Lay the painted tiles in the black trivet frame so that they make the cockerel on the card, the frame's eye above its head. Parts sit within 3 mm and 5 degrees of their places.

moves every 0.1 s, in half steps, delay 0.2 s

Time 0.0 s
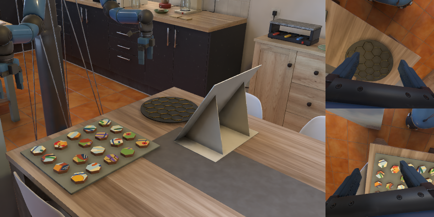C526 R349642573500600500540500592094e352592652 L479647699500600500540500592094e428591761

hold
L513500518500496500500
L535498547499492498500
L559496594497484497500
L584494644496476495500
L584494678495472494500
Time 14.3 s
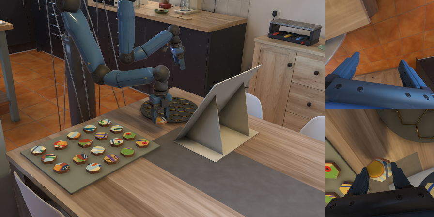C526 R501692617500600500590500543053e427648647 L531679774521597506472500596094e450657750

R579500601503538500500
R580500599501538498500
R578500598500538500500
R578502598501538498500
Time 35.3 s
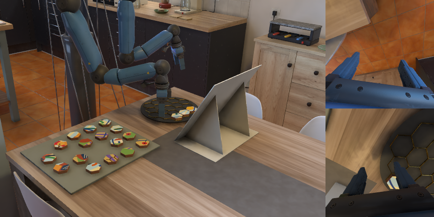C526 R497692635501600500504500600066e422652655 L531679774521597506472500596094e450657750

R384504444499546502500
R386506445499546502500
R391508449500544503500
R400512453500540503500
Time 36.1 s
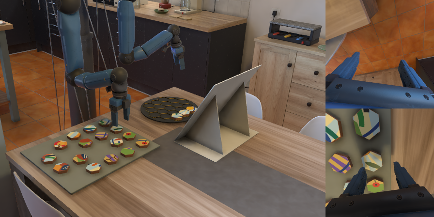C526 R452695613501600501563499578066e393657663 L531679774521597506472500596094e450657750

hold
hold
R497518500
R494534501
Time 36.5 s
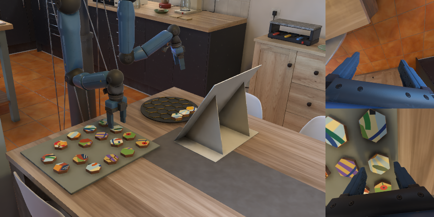C526 R449696611500600500566500575066e392657664 L531679774521597506472500596094e450657750

R496532502
R500518500498500499480
R500508500
R500504500500500500500
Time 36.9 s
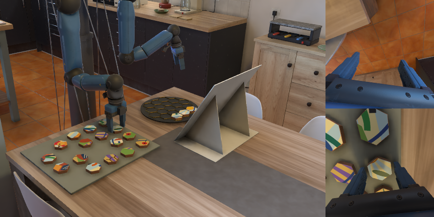C526 R448702611500600500566500575066e390657665 L531679774521597506472500596094e450657750

hold
hold
R500500500
hold
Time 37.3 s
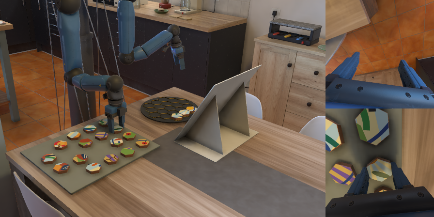C526 R448703611500600500566500575053e390657665 L531679774521597506472500596094e450657750

hold
R500500500500500500490
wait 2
R502478501
R506458505500496500500
R524456518500484500500
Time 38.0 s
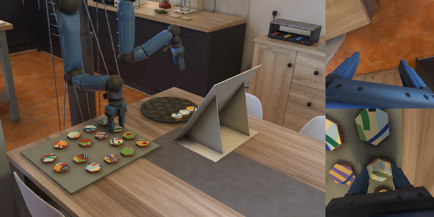C526 R448703611500600500566500575053e390657665 L531679774521597506472500596094e450657750

R543468536500470500500
R565478553500456500500
R582484563500446500500
R589490568501442498500
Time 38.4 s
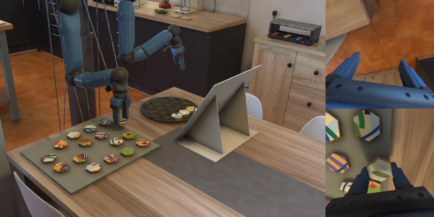C526 R455694617500600499552500585053e392657663 L531679774521597506472500596094e450657750

R591492572503440500500
R592494574503438500500
R592498574501438498500
R592500574501440498500
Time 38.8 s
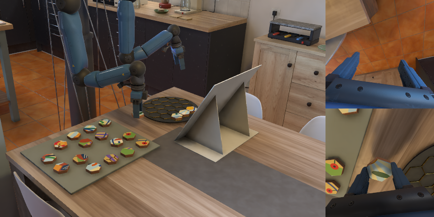C526 R474692632500600500510500599053e401657660 L531679774521597506472500596094e450657750

R592498574500440500500
R594498572501438498500
R594498572501438498500
R592500574501438498500
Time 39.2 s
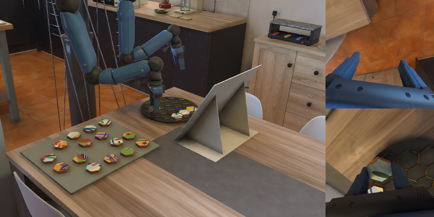C526 R495692648500600500465500593053e416654660 L531679774521597506472500596094e450657750

R592500574501438498500
R594502572501440498500
R592504571500440497500
R587506567500442497500
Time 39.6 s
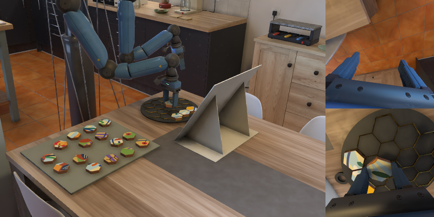C526 R515692664500600500426500567053e434647663 L531679774521597506472500596094e450657750

R579508561501448498500
R560512546501460498500
R538514529501474498500
R519508512501488498500
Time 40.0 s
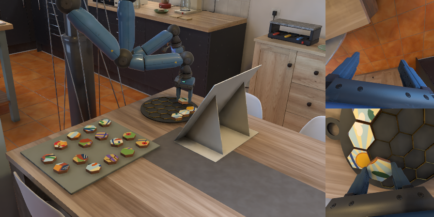C526 R533694679500600500405500532053e452634670 L531679774521597506472500596094e450657750

R506502502
hold
hold
R501516498
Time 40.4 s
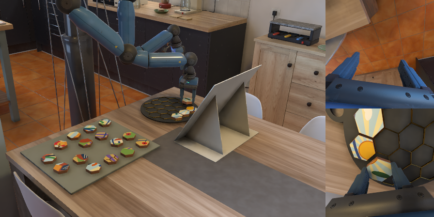C526 R536696682500600501403500524053e457628672 L531679774521597506472500596094e450657750

R502532497
R501530496
R501518498498498499513
hold
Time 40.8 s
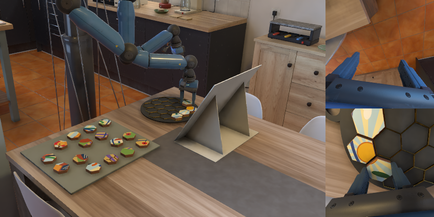C526 R537701681500600501403500524053e458627672 L531679774521597506472500596094e450657750

R500500500500500500500
hold
hold
hold
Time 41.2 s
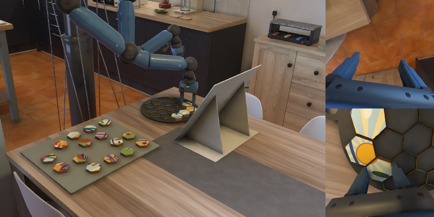C526 R537702681500600500403500524058e459627672 L531679774521597506472500596094e450657750

hold
hold
R498478499
R491458495500502500500
R471458482500508500500
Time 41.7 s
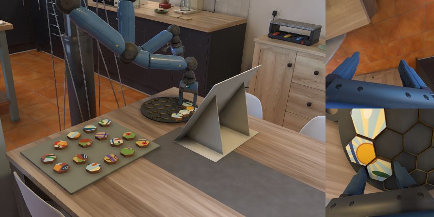C526 R537702681500600500403500524066e459626672 L531679774521597506472500596094e450657750

R444470467500516500500
R418480452500522500500
R400488440500528500500
R390496436500530503500
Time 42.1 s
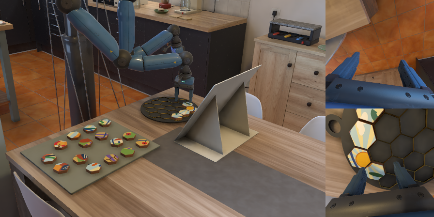C526 R528693676501600500405501532066e451635670 L531679774521598506472500596094e450657750

R387500433500532503500
R387502433499532502500
R387504433499532502500
R387502433500532503500
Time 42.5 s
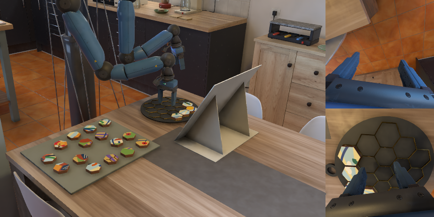C526 R505692662501600500415501552066e429649664 L531679774521597506472500596094e450657750

R386502432500532503500
R386502432499532502500
R387502433499532502500
R386502435499532502500
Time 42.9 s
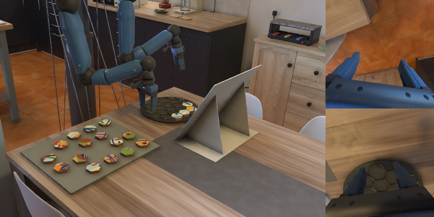C526 R480692647501600500430500571066e407656661 L531679774521597506472500596094e450657750

R387502433499532502500
R386502432499532502500
R386502432499532502500
R387504433499532502500
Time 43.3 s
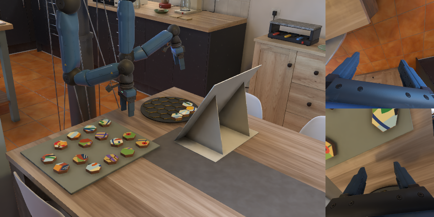C526 R456692633501600500449500586066e388657665 L531679774521597506472500596094e450657750

R389506435500530503500
R394508438500530503500
R403512443499528502500
R426516455498520503500
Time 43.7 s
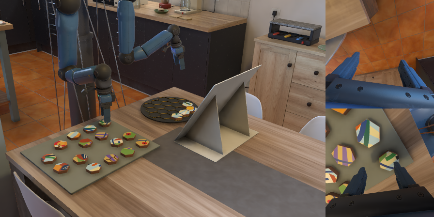C526 R432693619501600501470499595066e381656675 L531679774521597506472500596094e450657750

R452516471498512503500
R475510486499508502500
R491504495
R498502499
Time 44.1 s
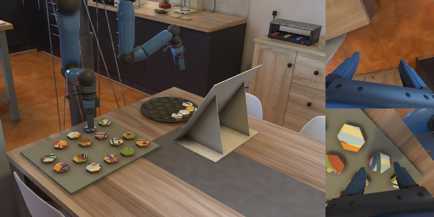C526 R418696610501600501483500599066e383655680 L531679774521597506472500596094e450657750

hold
R500502500
R499518502
R498532503500502500500
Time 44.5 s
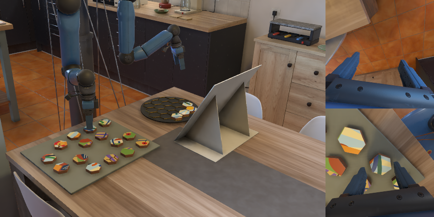C526 R417697610500600500484500599066e384655680 L531679774521597506472500596094e450657750

R499528502
R500518503500500500480
R502510501
R500504500
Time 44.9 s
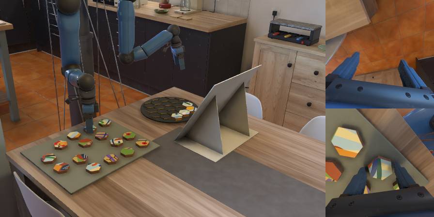C526 R417702610500600500485500599066e383655681 L531679774521597506472500596094e450657750

hold
hold
R500500500
hold
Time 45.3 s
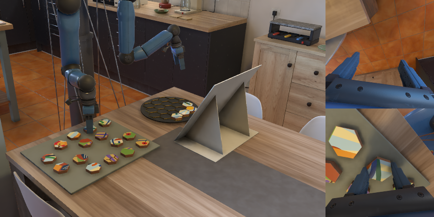C526 R417703611500600500484500599053e383655682 L531679774521597506472500596094e450657750

R500500500500500500490
hold
hold
R502478501
R508458503500502500500
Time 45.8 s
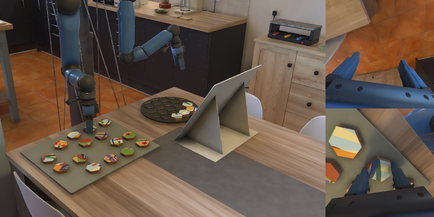C526 R417703611500600501484500599053e383655682 L531679774521597506472500596094e450657750

R529458515500508500500
R556468528500516500500
R584478542500522500500
R602484551501528498500
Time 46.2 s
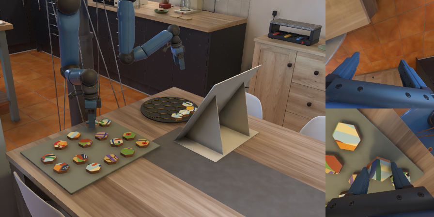C526 R422696613500600500489500599053e382655680 L531679774521597506472500596094e450657750

R613490557501530498500
R617492557501530498500
R619496559501530498500
R619498559502532497500
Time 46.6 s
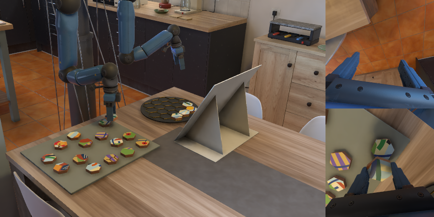C526 R444693624499600499510501600053e382656672 L531679774521597506472500596094e450657750

R619498559502532497500
R619498559501532498500
R619500559501532498500
R619500559501530498500
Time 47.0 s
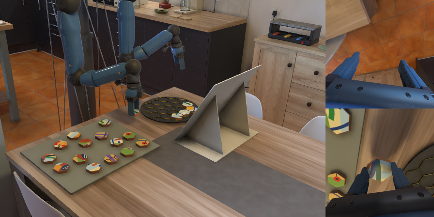C526 R470692637500600499533501595053e395657662 L531679774521597506472500596094e450657750

R619502559501530498500
R619504559501532498500
R611506555501530498500
R601508550501526498500
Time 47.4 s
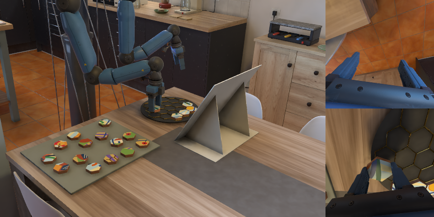C526 R496693650500600499554501584053e416654660 L531679774521597506472500596094e450657750

R576512539501520498500
R549514525501514498500
R524510511
hold
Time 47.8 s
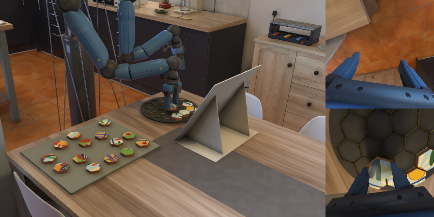C526 R515695660499600500568501574053e435646662 L531679774521597506472500596094e450657750

hold
hold
R501516498
R501532498
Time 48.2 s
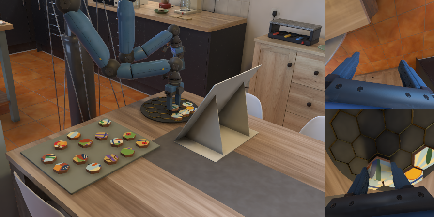C526 R516696660500600500569500572053e437645663 L531679774521597506472500596094e450657750

R501530498
R500518500500502497513
hold
R498500499500500500500
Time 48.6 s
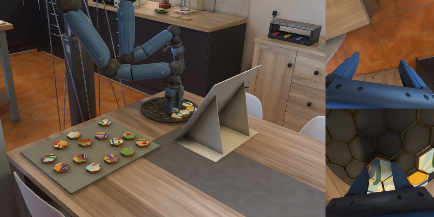C526 R517702660500600500569500572053e437645662 L531679774521597506472500596094e450657750

hold
R500500500
hold
hold
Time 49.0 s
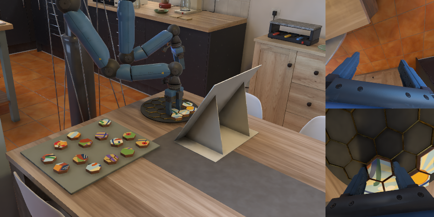C526 R517702660500600500569500572066e437645662 L531679774521597506472500596094e450657750

hold
R498476499
R495456494500498500500
R481458473500492500500
R465470448500486500500
